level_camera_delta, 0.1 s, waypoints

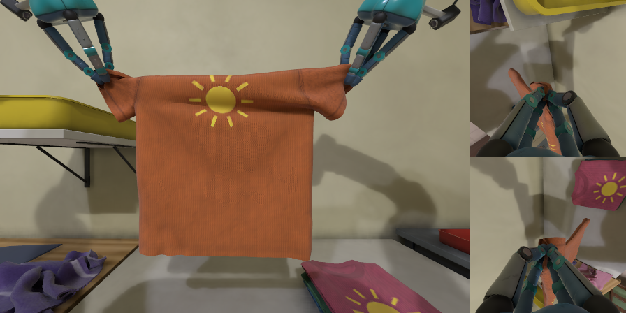R 211 -144 315, -25 80 54, -68 26 -69, 0, tips 0 -8 124, 6 0 128, 0 5 127, -10 0 126. L -236 -149 314, 18 80 57, -58 -38 72, 0, tips 0 4 122, 8 0 127, 0 -10 125, -7 0 127. Base. Head 0 0. Camera 309, 0 0 100, 100 0 0

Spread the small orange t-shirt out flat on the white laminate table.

R498502504499500501500t500530476i452500457m500453458r542500459 L499501505503503505499t500475480i455500458m500541461r545500457 B500500500 E501503
